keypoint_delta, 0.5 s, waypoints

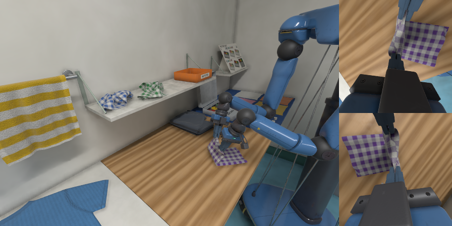R 240 519 797, -26 91 -31, -95 -30 -7, 5. L 244 522 685, -30 91 27, 95 29 6, 2. Base. Camera 1408, -3 41 91, 100 6 0

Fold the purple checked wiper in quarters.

R548509503483496499476488499 L547509502474493500484492500 B500500500
